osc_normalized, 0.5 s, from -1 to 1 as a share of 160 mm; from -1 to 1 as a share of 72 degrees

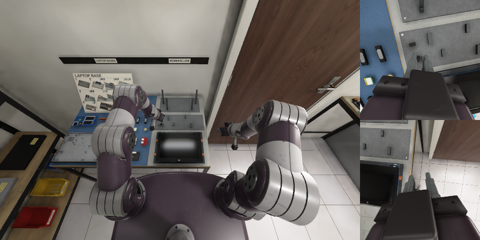R 434 -261 140, 51 14 -85, 26 -97 0, 30. L 567 139 69, 39 -14 -91, -35 -94 0, 19. Base. Head 0 55. Camera 15 -1 847, 57 0 -82, 0 -100 0

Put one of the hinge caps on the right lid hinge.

[-0.002, 0.001, -0.003, 0.000, 0.000, 0.000, 0.36, -0.005, 0.004, -0.078, 0.000, 0.001, -0.007, 0.60, 0.000, 0.000, 0.000, 0.000, 0.000]
